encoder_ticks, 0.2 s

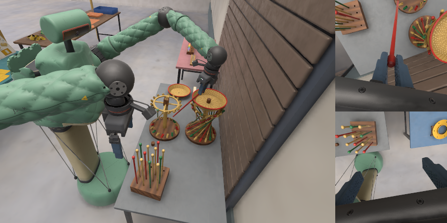R joints 19 117 2 117 123 -97 25, 496 -550 1446, 0 0 -100, 0 -100 0, 110. L joints 121 10 -110 80 -53 92 22, 781 -111 1350, -14 10 -99, 64 77 -1, 15. Torso joints 783. Base. Camera 631 -890 1868, -2 75 -66, 100 8 5
2264,3377,2075,3379,3447,942,2334,110,3425,2161,798,2954,1441,3093,2304,15,783,0,0,2048

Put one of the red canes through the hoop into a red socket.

2266,3377,2074,3379,3447,942,2334,110,3418,2168,787,2930,1450,3149,2275,8,783,0,0,2048
